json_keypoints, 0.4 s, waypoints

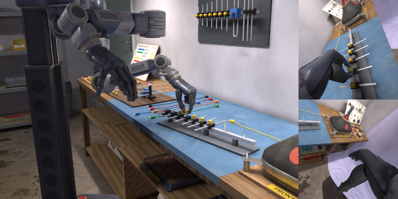R 291 -461 263, 0 0 -100, 94 -34 0, 96, tips 15 -12 123, 21 106 124, 4 106 125, -13 107 122, -28 104 102. L 504 -40 90, 7 -4 -100, -83 55 -8, 2, tips 16 -36 124, 16 -60 125, 7 -45 63, -10 -43 56, -22 -42 51. Base. Camera 464 -1270 452, -9 97 -24, 100 9 -4
{"right": {"points": [291.6, -461.2, 383.4, 236.6, -441.1, 263.7, 345.8, -480.4, 263.1], "thumb": [15.0, -12.0, 123.1], "index": [21.1, 105.7, 124.2], "middle": [4.0, 106.3, 125.3], "ring": [-12.5, 106.7, 121.6], "little": [-28.1, 104.4, 102.2]}, "left": {"points": [495.7, -34.6, 209.2, 495.4, -33.6, 88.7, 513.4, -45.5, 90.5], "thumb": [15.8, -35.6, 124.1], "index": [15.6, -59.9, 125.2], "middle": [6.9, -44.6, 63.1], "ring": [-10.2, -43.2, 55.9], "little": [-21.9, -41.7, 51.0]}, "base": [0.0, 0.0, 0.000]}

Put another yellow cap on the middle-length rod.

{"right": {"points": [291.6, -461.0, 383.5, 236.6, -440.9, 263.8, 345.7, -480.3, 263.2]}, "left": {"points": [496.4, -33.6, 198.6, 497.1, -33.1, 78.2, 513.8, -44.1, 79.9], "thumb": [16.9, -45.2, 121.1], "index": [17.0, -48.5, 121.4], "middle": [6.9, -44.8, 63.2], "ring": [-9.7, -42.0, 56.1], "little": [-21.3, -41.1, 51.0]}, "base": [0.2, -0.3, 0.000]}
